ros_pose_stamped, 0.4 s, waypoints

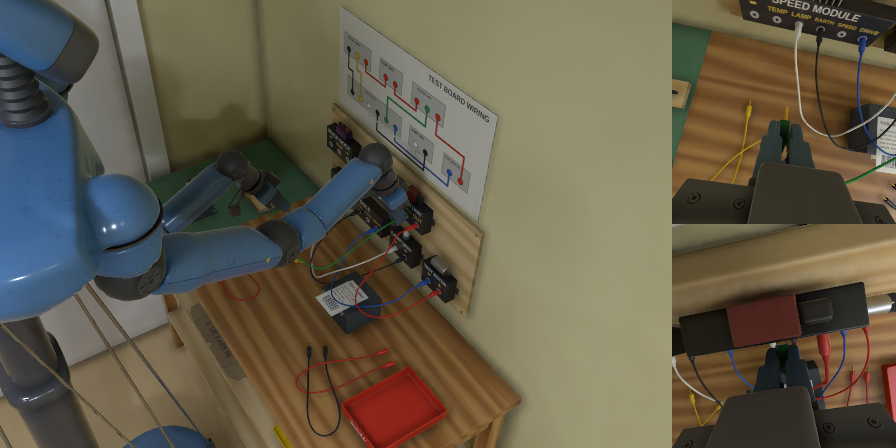R 763 -34 277, 35 0 -94, 0 -100 0, 10. L 576 216 222, 58 0 -82, 1 -100 0, 10. Base. Camera -58 -1029 1437, 40 62 -68, 84 -54 0
right_pose: {position: {x: 0.7627, y: -0.0340, z: 0.2773}, orientation: {x: 0.984, y: -0.002, z: 0.176, w: 0.000}}
right_gripper: {position: 0.0102}
left_pose: {position: {x: 0.5757, y: 0.2155, z: 0.2220}, orientation: {x: 0.953, y: 0.004, z: 0.302, w: 0.001}}
left_gripper: {position: 0.0105}
base: {forward: 0.0000, left: 0.0000, turn_left: 0.000}

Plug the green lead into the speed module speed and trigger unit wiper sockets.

right_pose: {position: {x: 0.7746, y: -0.0335, z: 0.2769}, orientation: {x: 0.984, y: 0.000, z: 0.179, w: -0.001}}
right_gripper: {position: 0.0005}
left_pose: {position: {x: 0.5755, y: 0.2157, z: 0.2221}, orientation: {x: 0.953, y: 0.004, z: 0.303, w: 0.001}}
left_gripper: {position: 0.0000}
base: {forward: -0.0003, left: 0.0000, turn_left: 0.000}
